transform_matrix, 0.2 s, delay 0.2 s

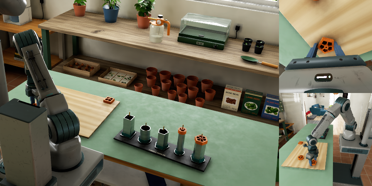R 417 422 24, 0 1 -100, -38 -92 -1, 54. Base. Camera -868 -679 1047, 81 32 -49, 40 -91 6
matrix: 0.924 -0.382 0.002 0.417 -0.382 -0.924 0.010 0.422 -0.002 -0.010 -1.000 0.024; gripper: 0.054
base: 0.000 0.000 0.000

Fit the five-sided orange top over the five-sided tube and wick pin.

matrix: 0.924 -0.383 0.002 0.417 -0.383 -0.924 0.012 0.413 -0.003 -0.012 -1.000 0.061; gripper: 0.044
base: 0.000 0.000 -0.001
